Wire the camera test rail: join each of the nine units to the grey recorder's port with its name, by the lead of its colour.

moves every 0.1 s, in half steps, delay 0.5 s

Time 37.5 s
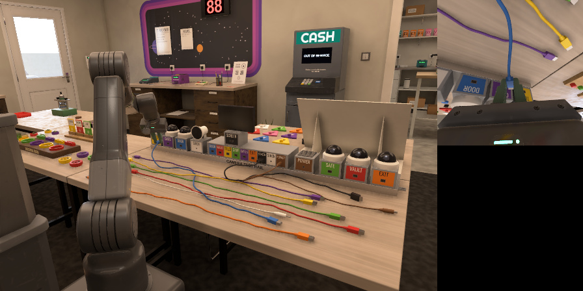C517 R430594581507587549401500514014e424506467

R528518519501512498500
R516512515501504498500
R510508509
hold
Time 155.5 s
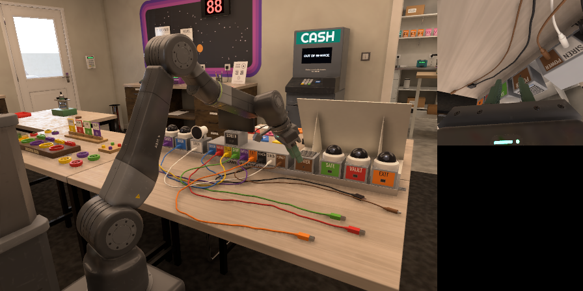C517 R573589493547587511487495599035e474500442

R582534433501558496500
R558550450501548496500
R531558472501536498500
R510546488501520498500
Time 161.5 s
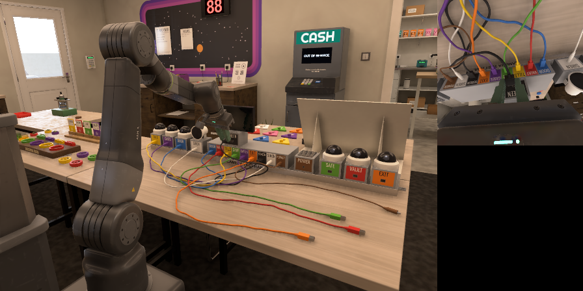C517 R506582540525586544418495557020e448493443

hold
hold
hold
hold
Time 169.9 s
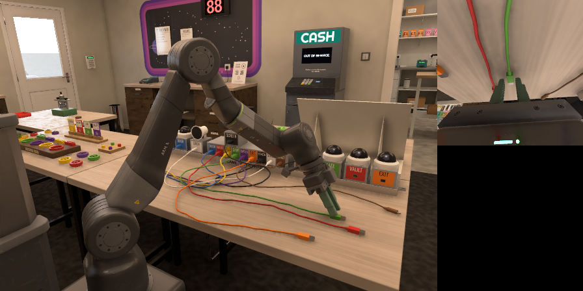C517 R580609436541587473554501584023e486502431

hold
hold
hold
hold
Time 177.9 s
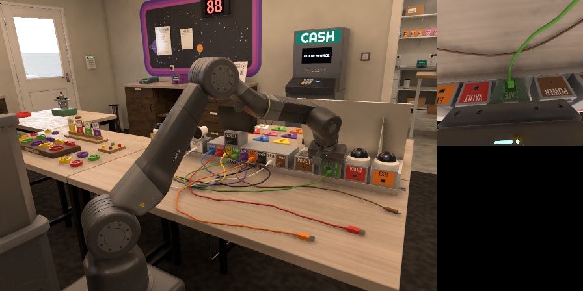C517 R594601491527587542416500555023e497512439

R492466477500502500497
R499462466500510500500
R506460458500522500500
R516468453500538500500
R525476449500550500500
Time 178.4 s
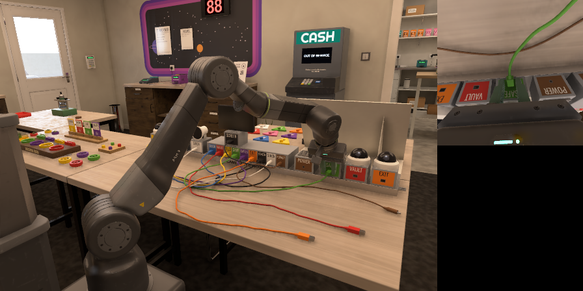C517 R593599491527587542416500555023e496511438

R534486448500558500500
R539490447499560498500
R539496447499560498500
R539498447500560500500
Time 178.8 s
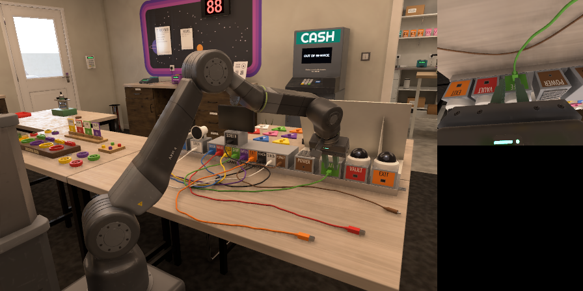C517 R594591483532587539423499564020e492507434

R539500447500560500500
R538500449500560500500
R538500449500560500500
R536502448498560499500
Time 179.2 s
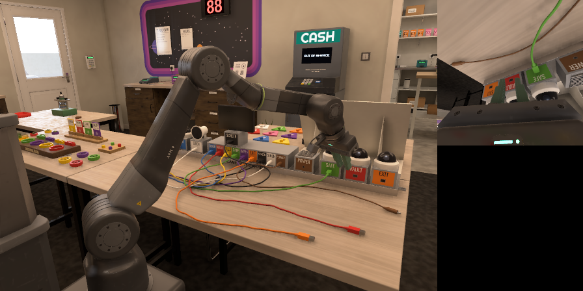C517 R602589472545587522456500590020e492507434

R534506448499558498500
R534510449501558498500
R531518451500560500500
R528526456500560500500
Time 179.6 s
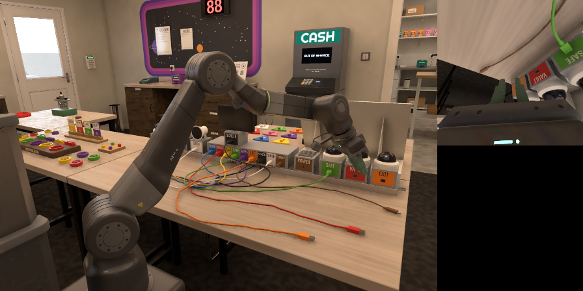C517 R611589460549587501499500600020e498512436

R519536464500558500500
R512542472498552499500
R505542485498540499500
R500534492501526498500
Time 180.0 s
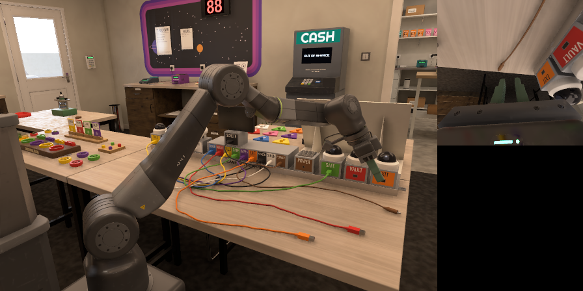C517 R619591449545587480541500591020e507521438

R497522497501512498500
R496514499
hold
hold
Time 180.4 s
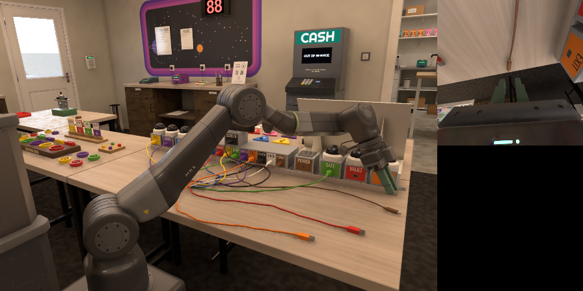C517 R623600442533587463574501568020e517534441

hold
R498508499
R500518500500498500500
R500524500
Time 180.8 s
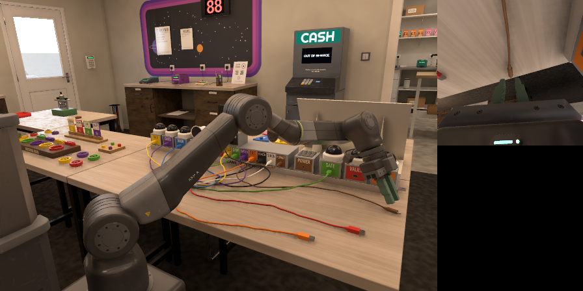C517 R623605442530587460579500561020e518536442

R498522499500498500500
R498518499
R498510499
hold
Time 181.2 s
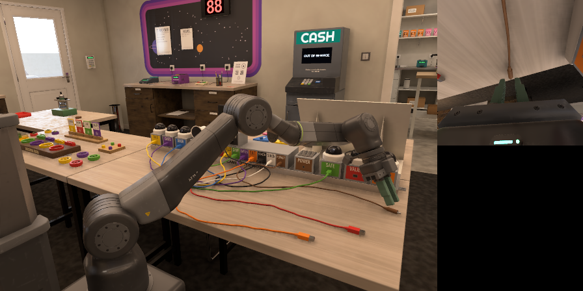C517 R623607442531587460579500562020e518537442

hold
R496498499502500501480
hold
R498498499
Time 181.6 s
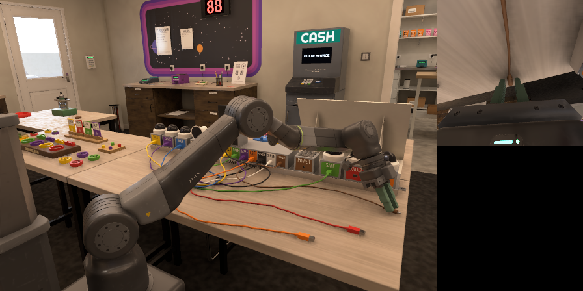C517 R623611442531587461578500562020e519538442

hold
hold
hold
hold
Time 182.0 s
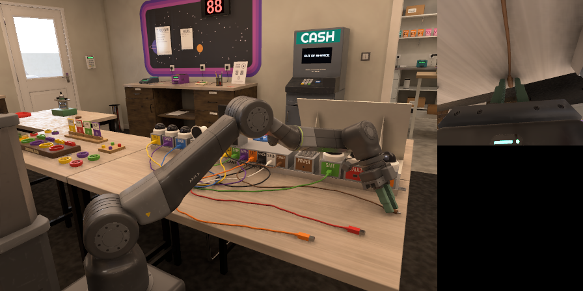C517 R623611442531587461578500562020e519538442

hold
R498490499
R496478499
R493460502500498500500
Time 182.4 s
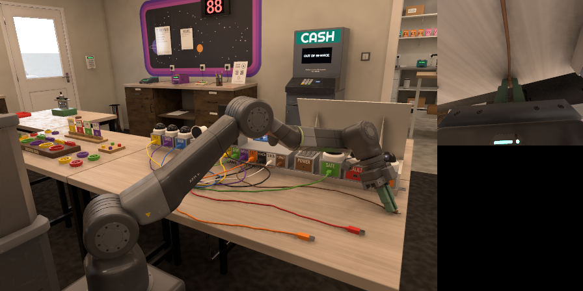C517 R623611442531587461578500562010e519538442

R490446507500494500500
R477440520500480500500
R464442531501464498500
R450456542501452498500
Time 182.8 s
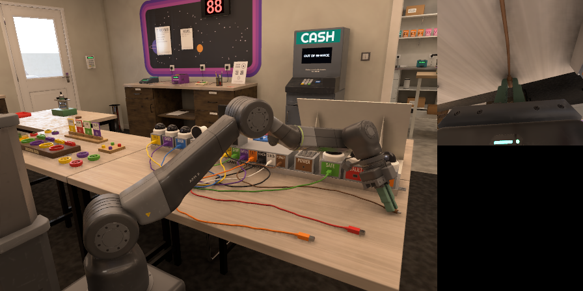C517 R623610442531587461578500562010e519538442

R443472546500446500500
R439486551500442500500
R439492553500442500500
R437494552500442500500
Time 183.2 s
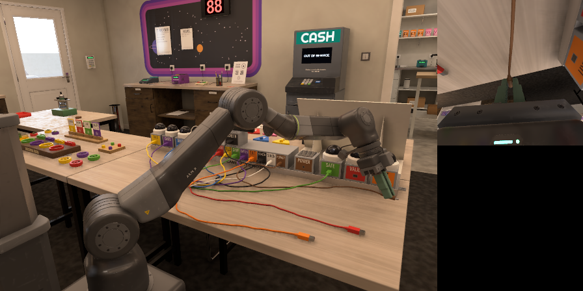C517 R619598446536587466568500573010e511527441

R434496554501444502500
R434496554501444502500
R434496554500442500500
R432496553500442500500
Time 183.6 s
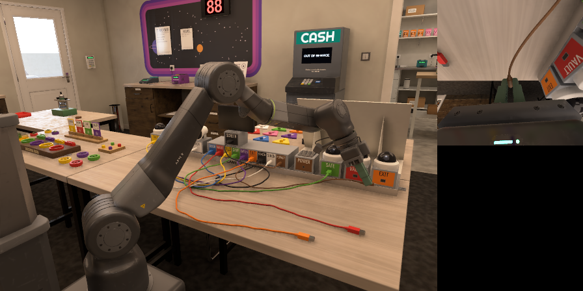C517 R607595457547587483533500595010e497512439

R432496553500442500500
R432496553500442500500
R432498553500444500500
R435502558499444502500
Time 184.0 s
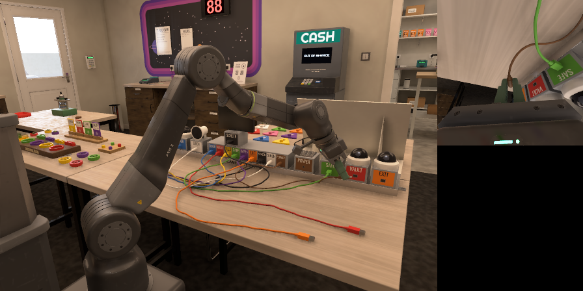C517 R593594468549587504491500600010e486504436

R442506562499442502500
R457512567500446500500
R474520567502454501500
R494524557499470502500
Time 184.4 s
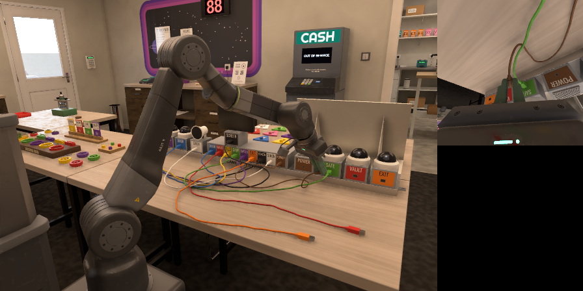C517 R579594480544587524451501587010e478499434

R507522542500484500500
R509516528
R506508514
R503502505
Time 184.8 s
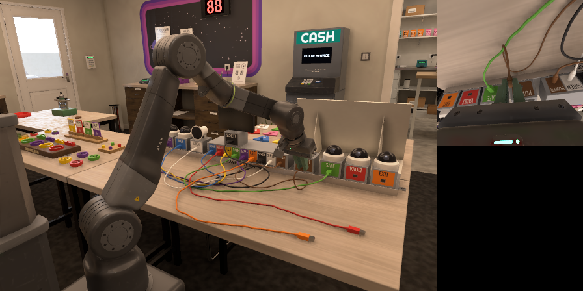C517 R570597494531587539422500562010e478500437

hold
hold
R499498502
R502498507
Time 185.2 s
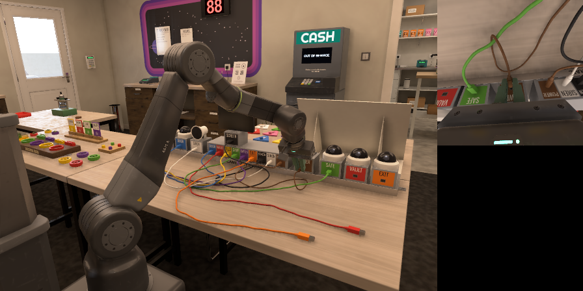C517 R572601501528587541417500556010e483504441

R503498509
R504498507
R504498507
R505498510
R507498512
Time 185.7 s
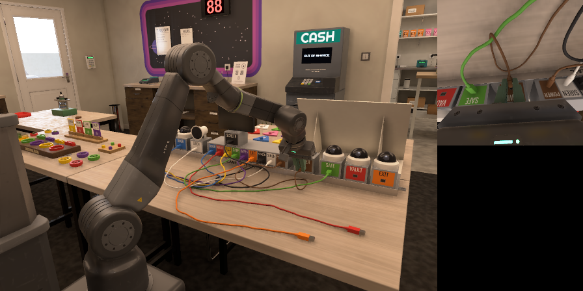C517 R573601502528587541417500556010e483504442

R509498517
R511498518502500499500
R513498520
hold
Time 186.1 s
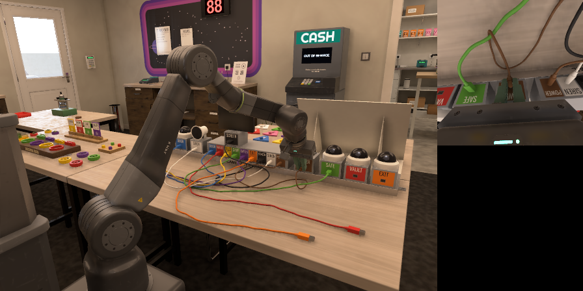C517 R574601503528587540417500556010e484505443

hold
R504498507
R501498502
R498498499
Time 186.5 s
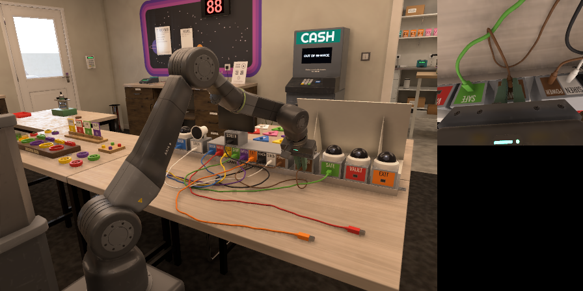C517 R575601505526588539417500556010e485507444

R497498497
hold
hold
R497498497500500500510
hold
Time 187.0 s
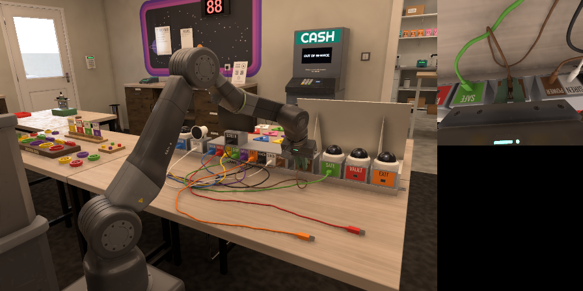C517 R575601505527587540417500556010e485506444

hold
hold
R498496499
hold
hold
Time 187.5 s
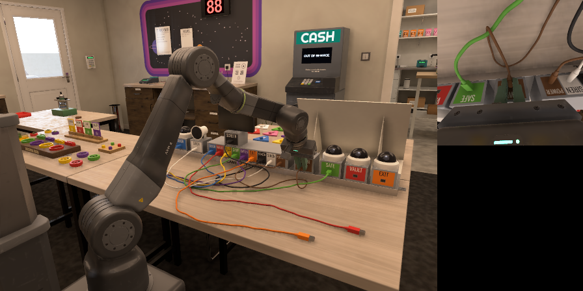C517 R575601505528587541417500556010e485506444

hold
R495490494
R491478487
R488462471500502500500
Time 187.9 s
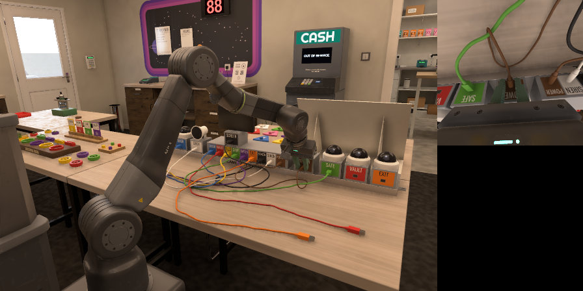C517 R574601504528587541417500556020e484506444

R489452453500506500503
R494452429500522500500
R501462411500538500500
R511476399500548500500
R518490395500554500500
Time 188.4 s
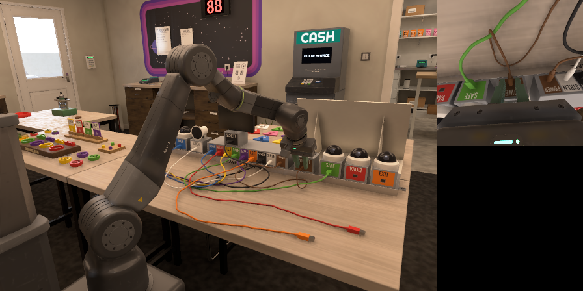C517 R573597501528587541418500557020e482503441

R521498394498558499500
R521500394498560499500
R521500392498560499500
R520500391501558498500
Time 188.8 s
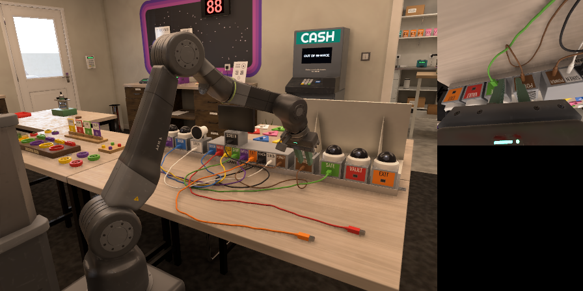C517 R574589484537587533434499575023e475497432

R517500392501558498500
R517502392498558499500
R517504392498558499500
R516510394498560499500
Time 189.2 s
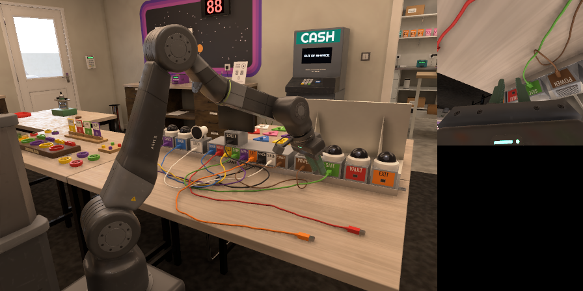C517 R578589461547587514471500596023e473495427

R514526402498558499500
R510542415500556500500
R504552443500546500500
R500552471499534498500
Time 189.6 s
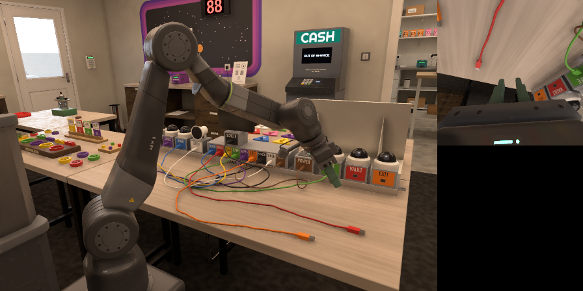C517 R582590438549587493513500599023e475495423

R499542489499518498500
R497526497500506500500
R496510499
hold
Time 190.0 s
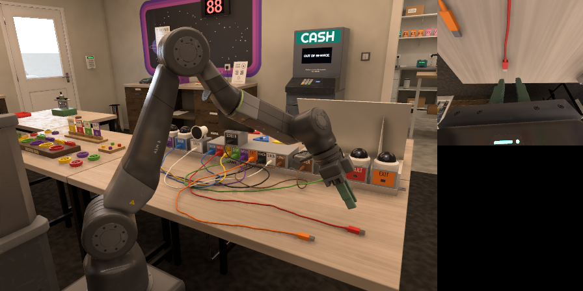C517 R585598420542587475551500586023e483498422

hold
R500510500
R500520500502498501500
R499524502
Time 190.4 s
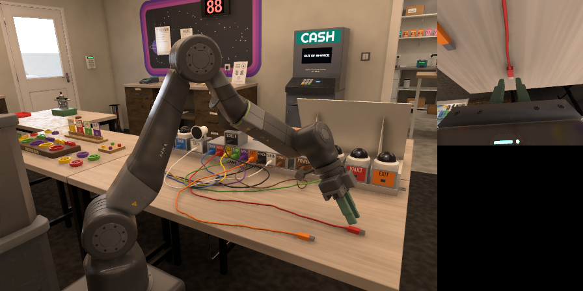C517 R585604419540587471558501582023e487501423

R499520502
R498516501
R498510499
R498504499
hold
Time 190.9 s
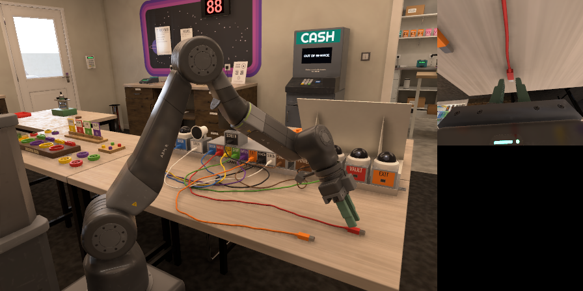C517 R585608419540587472557500582023e489502424

hold
R498498499500500500477
hold
hold
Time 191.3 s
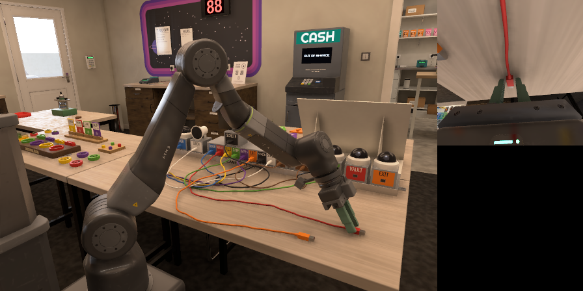C517 R585611419540587472557500582023e491503424

hold
hold
hold
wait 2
R498492499
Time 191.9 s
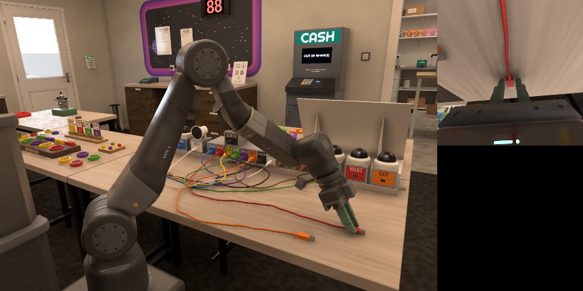C517 R585611419540587472557500582014e491503424

R498482499
R499466504500498500500
R500454508500494500500
R505448518500484500500
R512446531500470500500
R518454545501456498500
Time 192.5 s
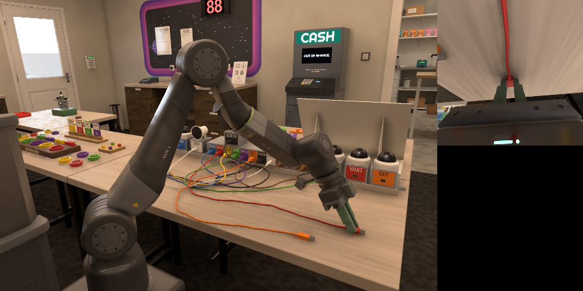C517 R586610419540587472557500582014e490503424

R521466556501446498500
R525478564500442500500
R524486567500442500500
R524492567501442498500
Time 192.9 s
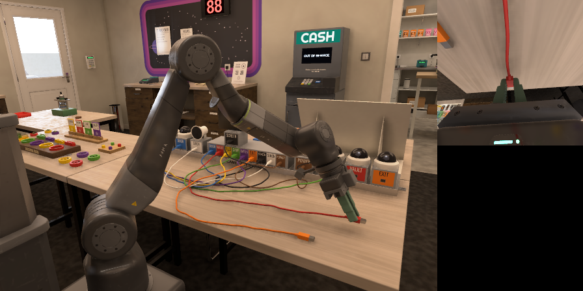C517 R587601422542587476550500587014e485500423

R522494567501442498500
R522496567500442500500
R522496567500442500500
R522500567500442500500
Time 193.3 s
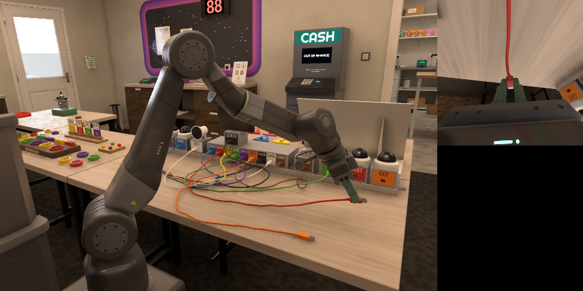C517 R592595434549587494512500599014e484499424

R520502566500442500500
R521506564500442500500
R521508563502444499500
R522512559502450499500
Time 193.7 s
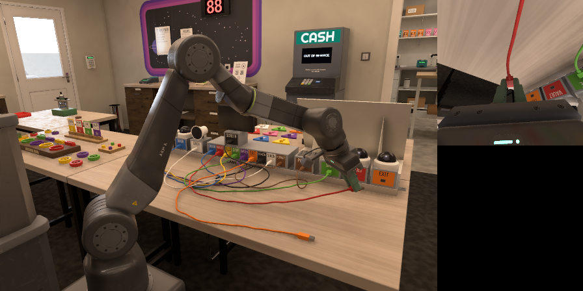C517 R597594449547587514470500596014e489502426

R522516552501458498500
R519518543500472500500
R515516534500486500500
R510510522
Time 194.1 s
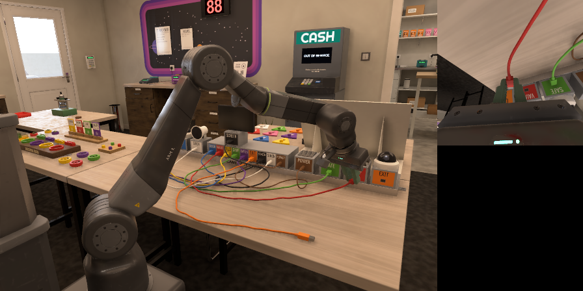C517 R602595463537587533434500575014e497509429

R505506512
hold
hold
R498498499
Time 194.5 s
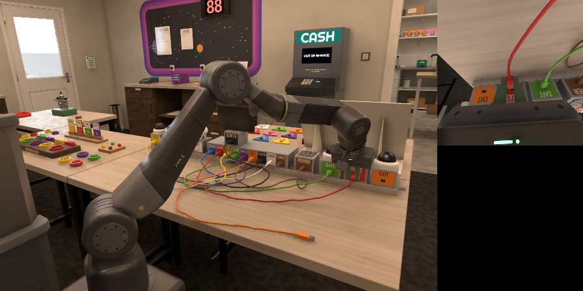C517 R607599473527587542417499555014e506517432

hold
hold
R501498502
R502498507
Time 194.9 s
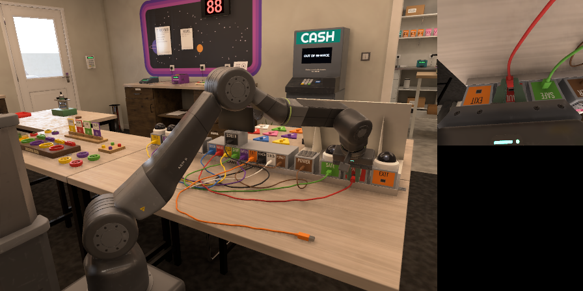C517 R609601476527587542416500554014e506518433

R503498509
R503496509
R503496509
R503498509
R505498510
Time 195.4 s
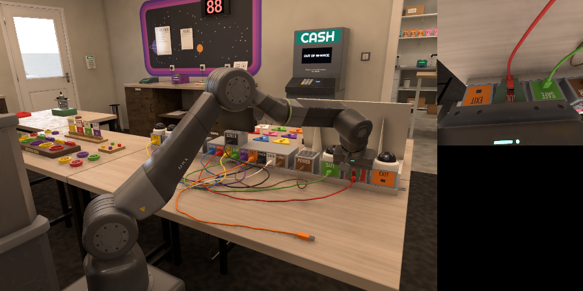C517 R609601477527587542416500554014e507519434

R507498512
R509498513
R508498515
R510498515
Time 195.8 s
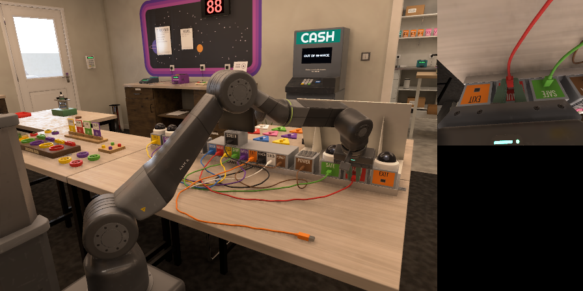C517 R610601478527587542416500554014e508520435

R510498515
hold
hold
R504498507
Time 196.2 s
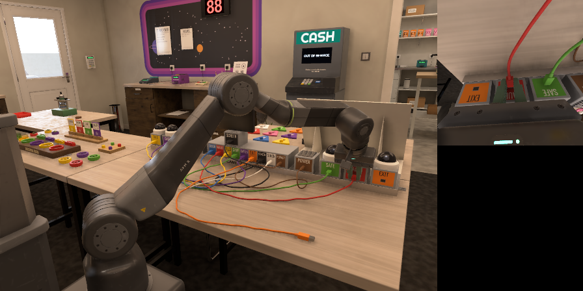C517 R611601480526587541416499554014e509522436

R501498502
R498498499
R497498497
hold
hold
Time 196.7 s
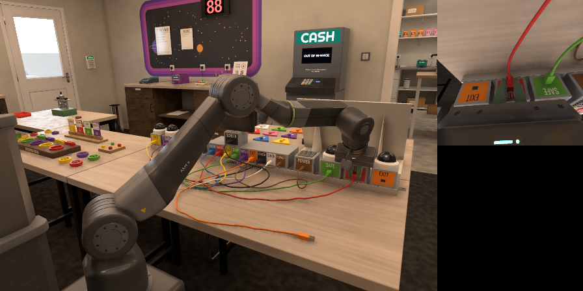C517 R612601480526588541416499555014e509523436

hold
hold
R497498497
hold
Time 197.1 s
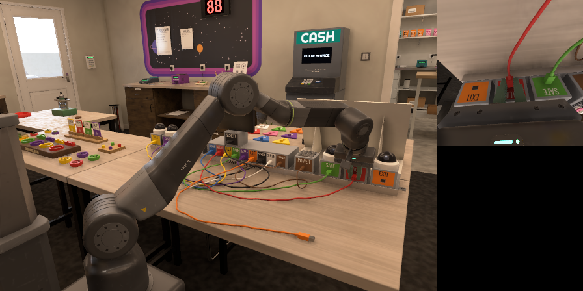C517 R612601480527587542416500555014e509522436

R497498495
hold
hold
R497498495500500500510
R497498495500500500509
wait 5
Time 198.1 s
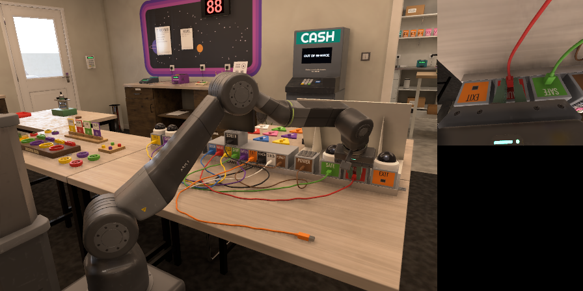C517 R612601480527586543416499554014e509522436

hold
hold
hold
R497496503
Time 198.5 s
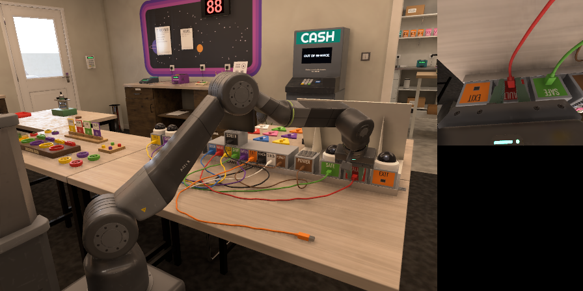C517 R612601480527587542416500554023e509521435

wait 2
R498498499
hold
R498496499
R495488494
R489478486
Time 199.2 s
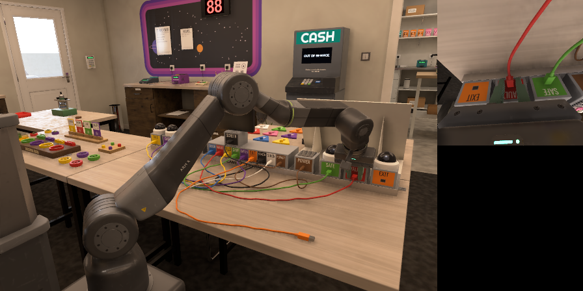C517 R612601480527587542416500554023e509521436

R477462472500502500500
R466452461500508500500
R452450444498522499500
R439462430498536499500
R429476423500546500500
R428490420500552500500
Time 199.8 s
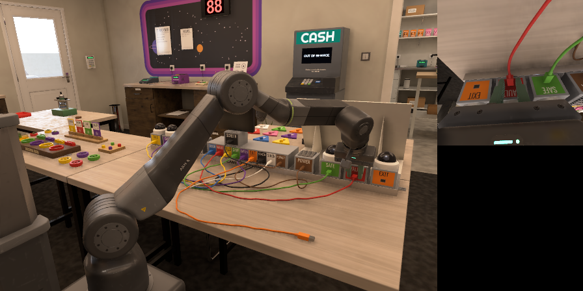C517 R610598478527587542416500555023e506518434

R425498422500556500500
R425500422500556500500
R423500421500556500500
R423500421498556499500
